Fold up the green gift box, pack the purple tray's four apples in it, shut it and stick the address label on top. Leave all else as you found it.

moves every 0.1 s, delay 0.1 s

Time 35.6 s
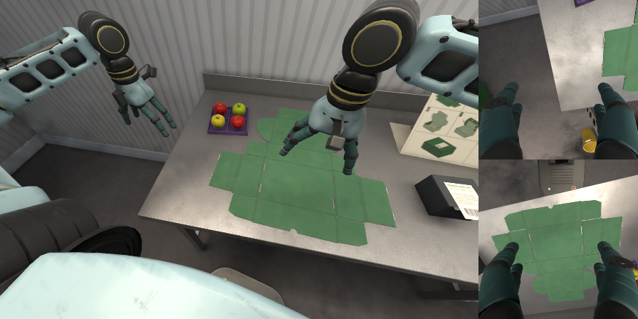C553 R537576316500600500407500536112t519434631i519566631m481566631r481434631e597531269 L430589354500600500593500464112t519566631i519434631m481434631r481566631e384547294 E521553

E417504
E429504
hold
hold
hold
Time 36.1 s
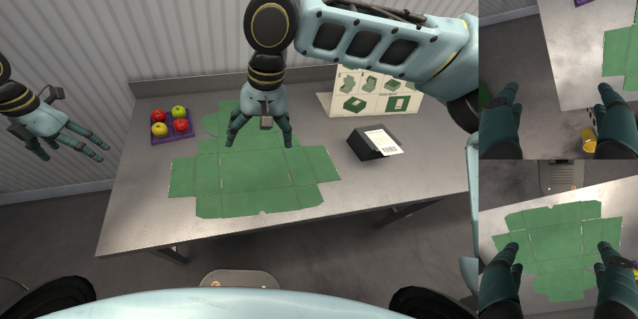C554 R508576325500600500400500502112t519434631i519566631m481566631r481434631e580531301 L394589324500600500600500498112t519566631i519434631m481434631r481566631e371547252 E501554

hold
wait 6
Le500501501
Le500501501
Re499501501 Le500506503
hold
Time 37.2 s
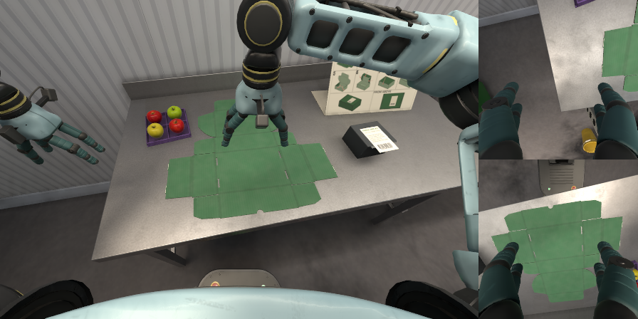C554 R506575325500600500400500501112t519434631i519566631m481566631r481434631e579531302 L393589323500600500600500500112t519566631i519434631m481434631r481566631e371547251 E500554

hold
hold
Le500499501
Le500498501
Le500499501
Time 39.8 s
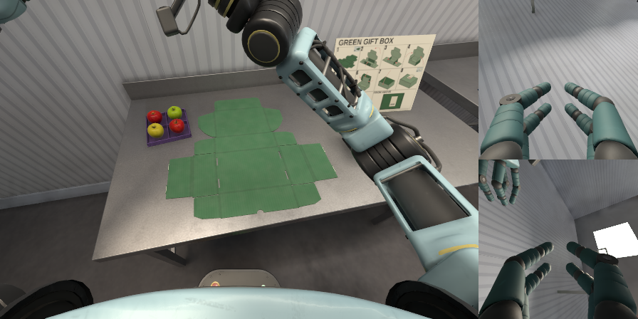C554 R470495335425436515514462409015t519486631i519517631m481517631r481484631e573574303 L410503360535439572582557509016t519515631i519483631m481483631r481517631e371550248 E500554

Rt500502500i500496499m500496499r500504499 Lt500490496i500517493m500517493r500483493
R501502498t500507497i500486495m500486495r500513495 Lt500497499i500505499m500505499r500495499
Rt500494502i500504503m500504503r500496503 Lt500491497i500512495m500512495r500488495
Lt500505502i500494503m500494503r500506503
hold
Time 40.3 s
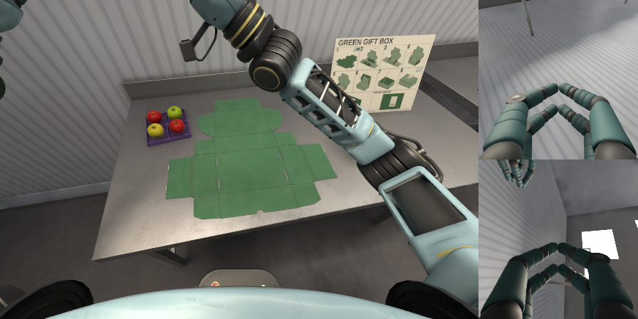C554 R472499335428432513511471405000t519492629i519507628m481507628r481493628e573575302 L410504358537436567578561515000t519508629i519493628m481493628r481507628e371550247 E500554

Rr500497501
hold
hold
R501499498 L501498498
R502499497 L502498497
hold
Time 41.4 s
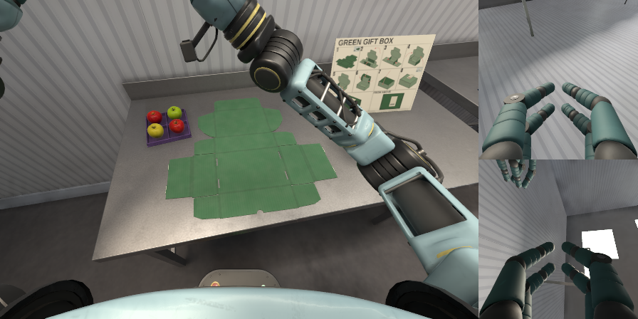C554 R474500334428432512508474404010t519487631i519513631m481513631r481487631e575576302 L411505357539437567574565518010t519513631i519487631m481487631r481513631e370551247 E500554

R551553492540527495500 L522554477520486549500
R555555489543528492500 L526557475523488553500
R555556488544526489500 L526559475526490553500
R554557489543524485500 L525560476528493553500
R554559490542522482500e552483459 L525561476531495551500
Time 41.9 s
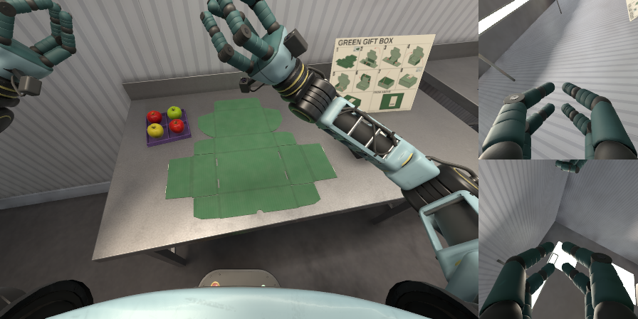C554 R494522331423436502473530408010t519487631i519513631m481513631r481487631e594580290 L420527348566454559515585551010t519513631i519487631m481487631r481513631e370553241 E500554

R554562491541520478500 L526561476532498550500
R555566493540516475500 L527561475534501549500
R556571494538513471500 L526561474536504548500
R556575495535509469500 L525562473538507547500e501502501
R556578496532506467500 L524562473539510545500e501503501
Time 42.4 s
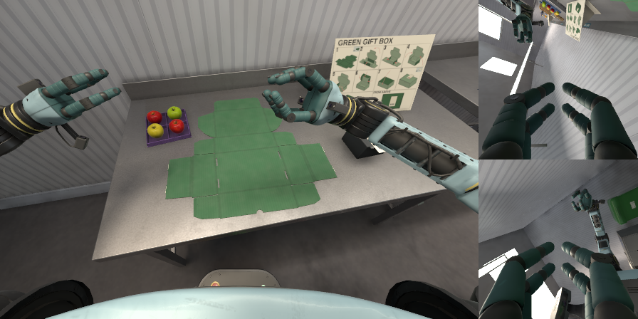C554 R517551328405468496474584452010t519487631i519513631m481513631r481487631e614571271 L431555337589486544464539585010t519513631i519487631m481487631r481513631e370554238 E500554

R556580497528503466500 L523561473539513543500e501504503
R556580497524500466500 L522561473540516541500
R556580496520498466500 L522561473540519539500
R556579495517495466500 L522562473541522537500
R556579494515493466500 L522562473541525535500
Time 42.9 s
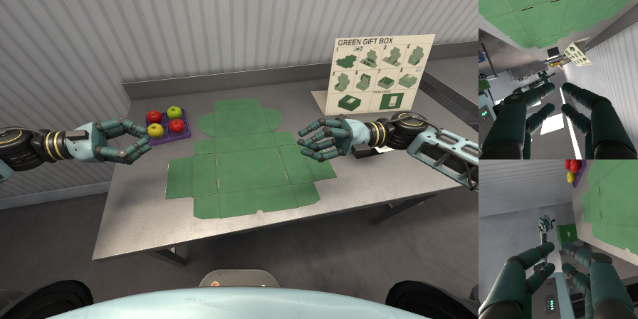C554 R540587327402519496519597488010t519487631i519513631m481513631r481487631e621563259 L442583325594523526484462591010t519513631i519487631m481487631r481513631e370555238 E500554

R556579493512492466500 L522562473541527534500
R556579491509490466500 L523562473540529532500
R554574490507490467500 L524562473540531531500
R539551493504492476500 L526563473539533529500
R520526496 L525560475537533526500
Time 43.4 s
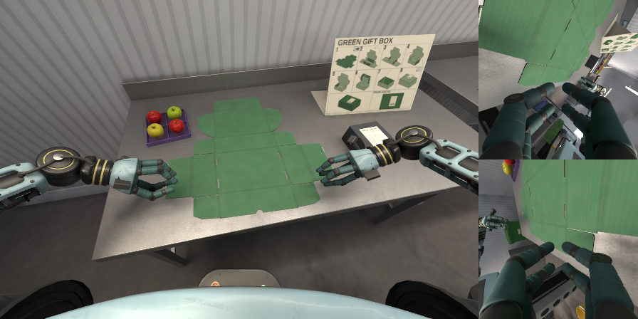C554 R565622324423563491562578507010t519487631i519513631m481513631r481487631e622563257 L452612314582556513545423546010t519513631i519487631m481487631r481513631e370554244 E500554

L518542482525524518500
L509520491513512509500
hold
hold
hold
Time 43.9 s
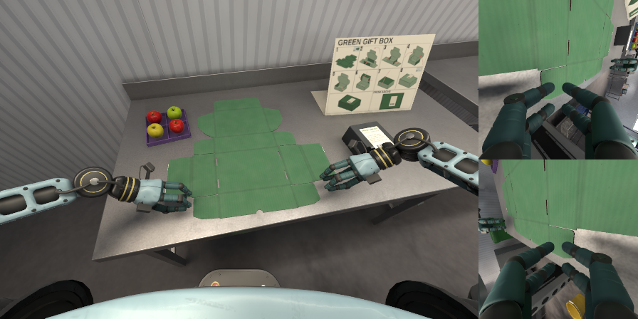C554 R568626323428568490568573509010t519487631i519513631m481513631r481487631e622564258 L457626308573568510567427509010t519513631i519487631m481487631r481513631e370555252 E500554

hold
hold
L499500500
R499499500 L498500500
hold
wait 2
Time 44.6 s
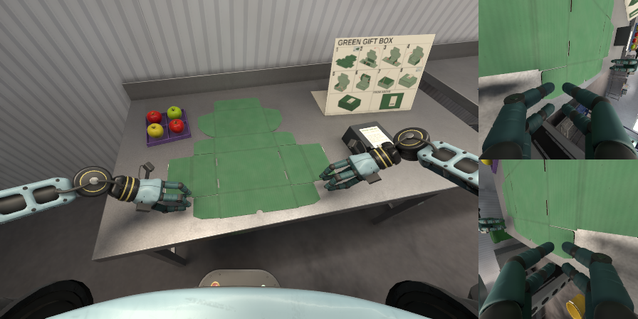C554 R567626323428568490568573509010t519487631i519513631m481513631r481487631e621564258 L457626308573568510567427509010t519513631i519487631m481487631r481513631e370555252 E500554

R497514498 L502514499
R494527497 L504527500
R493532497500501500500 L505532500
R493526498e496508507 L505526501
R494515498 L506515500
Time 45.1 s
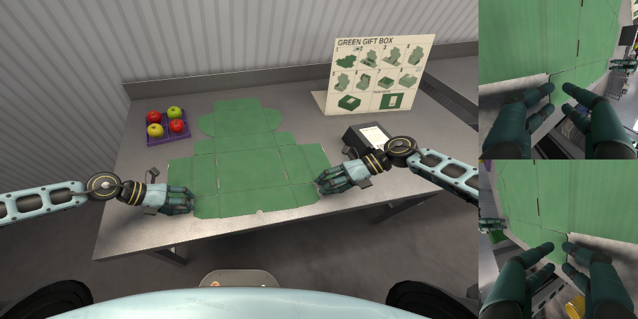C554 R566634323427568490567573509010t519487631i519513631m481513631r481487631e620567259 L458634309573568510567426509010t519513631i519487631m481487631r481513631e371556256 E500554

R492505497 L507506499
R492502497 L508502499i500498501
R492500498i500504501m500504501 L508500500
R493495499 L507494501i500496502m500496502
R493488499i500504501m500503501 L507487501500501500500i500496502
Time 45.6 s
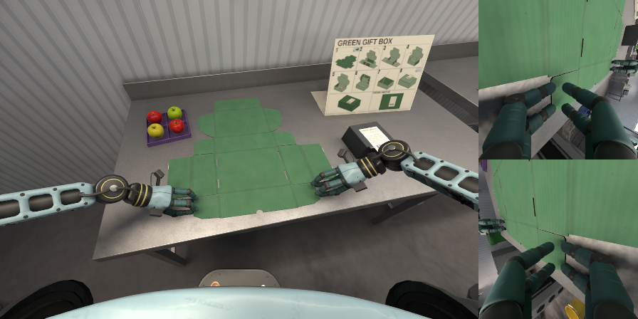C554 R564636323428569491568573509009t519487631i519512630m481512630r481487631e620567261 L460636309572568510568427510009t519513631i519488630m481488630r481513631e373558261 E500554

R491479498i500502501 L508479501m500498502
R489472497 L511472500
R484468496i500495499m500495499 L516468500i500505499m500505499
R477468495i500493499m500493499 L521468501i500508498m500508498
R471472495i500491498m500490498 L528472502i500510498m500510498
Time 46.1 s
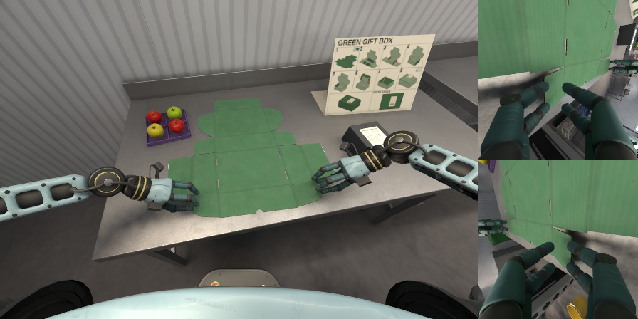C554 R561626323429570491569572509017t519487631i519520633m481520632r481487631e622564258 L463626310571569510569428509018t519513631i519479633m481479633r481513631e372556259 E500554

R465478494i500490498m500490498 L535477503i500511498m500511498
R460486493i500494499m500494499 L540484504i500507499m500507499e512493535
R458491493m500500501 L542490504e515491540
R458498493i500505503m500504503 L543498504i500496502m500496502
R458504493i500507504m500507504 L542505504i500493503m500493503
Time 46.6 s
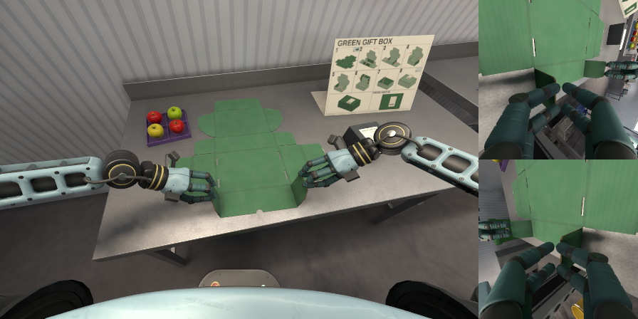C554 R544617320428569491568573509001t519487631i519504628m481504628r481487631e621564261 L480617312572569510568427509001t519513631i519496628m481496628r481513631e377552273 E500554

R460513493i500510504m500509504 L539513503i500491503m500491503
R464520494i500512504m500511504 L535520503i500489504m500489504
R470526495i500512503 L530526503i500488504m500490503
R476528495i500506501e491513512 L524529502i500492502m500497500
R484530495m500501500 L516530500
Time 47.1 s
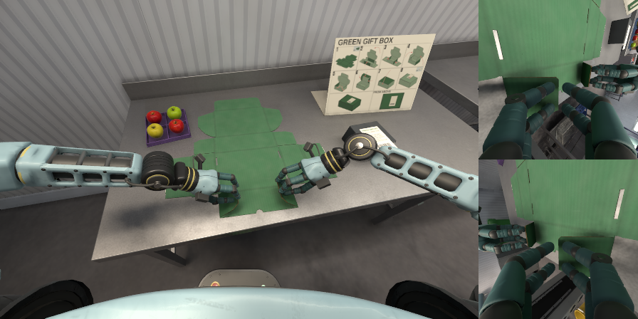C554 R529626318428568490568573509012t519487631i519515632m481514632r481487631e617570266 L495626313572568509568427509012t519513631i519486632m481486631r481513631e389555289 E500554

R491527497m500499499 L509528499
R496519498i500501500 L503519499
R499506500i500500501 L499506500i500499500
R506482506i500501501 L491482504e493482496
R513461512500500499500t500497500i500505501m500504500r500497500 L483461508500499501500t500503500i500493501m500497500r500503500e486468490
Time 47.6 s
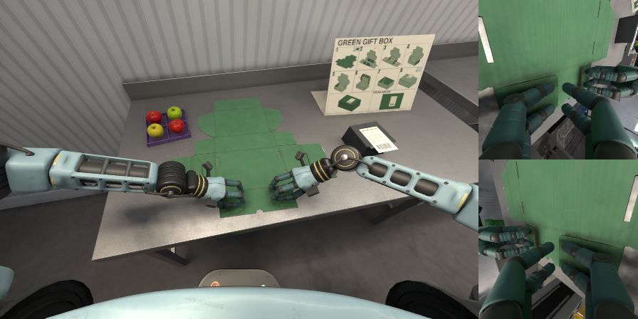C554 R527633318427568490568573509010t519487631i519513631m481513631r481487631e615573268 L497633314573568509568427509010t519513631i519487631m481487630r481513631e392559291 E500554

R517451514501500494500m500503500e505488498 L479450508499500506500i500494501e486461487
R517454509502499486500t500494500i500508500m500506500r500494500e504479505 L480454504498500514500t500506500i500491500m500493500r500507500
R518464497503499476500t500494500i500505500m500506500r500494500 L484464492496501524500t500506500i500496499
R521474488504500467500t500495500i500504499m500506500r500494500 L485474482495500533500t500506500i500497499m500494500r500506500
R522483488505500462500t500494500i500505499m500507500r500493500 L482482482495500538500t500506500i500497499m500493500r500506500
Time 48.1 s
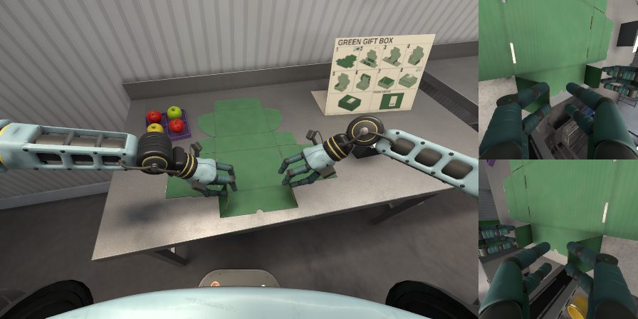C554 R535615321442581492580559511024t519480631i519521632m481519631r481481631e618565268 L488615315558581507580441511026t519520631i519478631m481481631r481519631e388544287 E500554

R522489495506500462500 L480488489496500539500i500497500r500505500
R515493501504500473500i500503500 L484493496497500528500e531472516
L491496499498500515500e519484509
hold
hold
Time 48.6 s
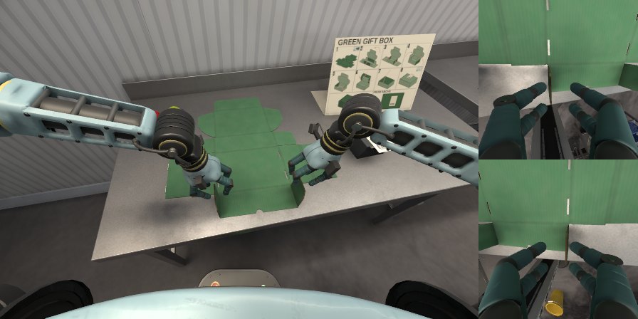C554 R542612319478598497597522513034t519475631i519525631m481525631r481475631e615561274 L481612311521598503597479513034t519525631i519475631m481475631r481525631e400530294 E500554

hold
hold
hold
R502511499501500493500t500503499i500496499m500496499r500504499 L499512499499500506500t500498500i500503500m500503500r500497500
R503523499502500487500t500508498i500488497m500488497r500513497 L498523499498500513500t500492498i500512497m500511497r500488497
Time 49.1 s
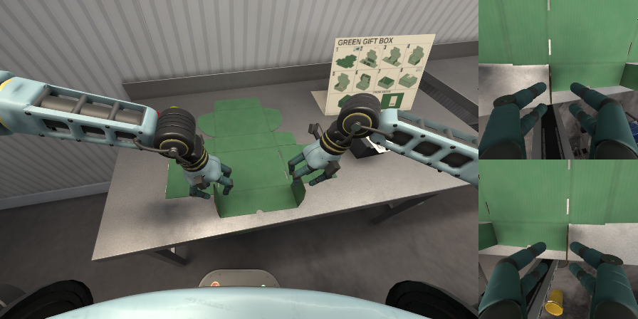C554 R542612319479598497597521513033t519475631i519525631m481525631r481475631e615561275 L481612311520598503597480513034t519525631i519475631m481475631r481525631e400530294 E500554

R503530500503500483500t500504500i500496500m500496500r500505500 L498530499498500516500t500495500i500505500m500504500r500495500
R503530500503500485500t500503501i500497501m500497501r500503501 L498530500498500515500t500496501i500504501m500503501r500496501
R501527499502500489500t500502501i500499501m500499501r500501501 L499527499499500510500t500498501i500501501m500501501r500499501
R499523498t500501500i500498500m500498500r500503500 L499523498t500496501i500504501m500503501r500496501
R498519498t500508497i500487496m500487496r500514495 L500519498t500496500i500504500m500504500r500496500
